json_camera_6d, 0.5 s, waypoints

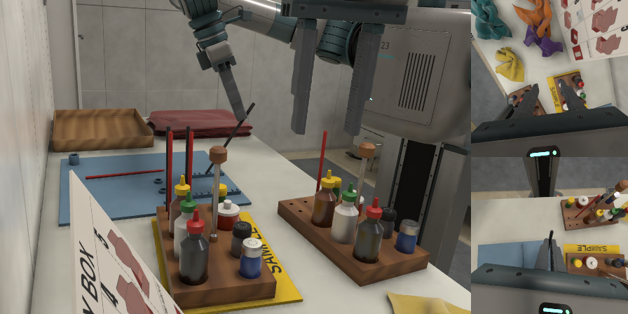R 11 -98 924, 33 86 38, 16 35 -92, 6. L 109 -41 493, -7 94 33, -99 -1 -17, 57. Base. Camera 429, 7 -94 -34
{"right": {"position": [0.011, -0.098, 0.924], "rotation": [0.929, -0.369, 0.019, 0.157, 0.347, -0.925], "gripper": 0.006}, "left": {"position": [0.109, -0.041, 0.493], "rotation": [0.153, 0.337, -0.929, -0.986, -0.014, -0.167], "gripper": 0.057}, "base": [0.000, 0.000, 0.000]}

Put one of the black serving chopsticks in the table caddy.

{"right": {"position": [0.147, -0.081, 0.866], "rotation": [0.653, -0.723, -0.227, 0.048, 0.339, -0.940], "gripper": 0.000}, "left": {"position": [0.109, -0.040, 0.493], "rotation": [0.153, 0.337, -0.929, -0.986, -0.014, -0.167], "gripper": 0.057}, "base": [0.000, 0.000, 0.000]}
